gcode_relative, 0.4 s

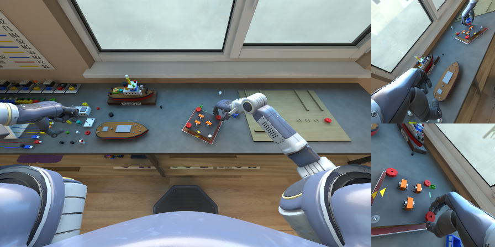R 516 -186 54, 0 0 -100, 84 54 0, 23, tips 15 29 124, 23 67 125, 6 66 125, -10 41 58, -21 40 53. L 344 420 232, 0 -1 -100, -88 48 0, 21, tips 17 -22 107, 17 -72 108, 6 -43 74, -10 -40 66, -21 -39 60. Base. Head 0 57. Camera 101 0 633, 54 0 -84, 0 -100 0

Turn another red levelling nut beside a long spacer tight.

T1 G91 G1 X0.3 Y0.0 Z1.0 A0.2 B0.2 C-44.5 S8.4
T1 M100 (ring) -0.9 0.7 -1.4
T2 G91 G1 X0.0 Y0.0 Z0.0 A0.0 B0.0 C0.0 S20.6
